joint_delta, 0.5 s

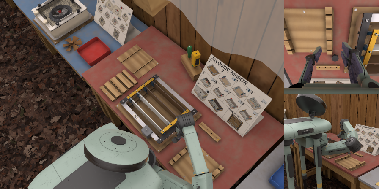R joints 83 107 -51 135 -50 102 -117, 481 -34 135, 0 0 -100, 0 100 0, 56. Torso joints 585. Base. Camera 86 -420 1520, 25 47 -85, 77 -63 -12

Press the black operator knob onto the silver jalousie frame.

R446498421470433474494500
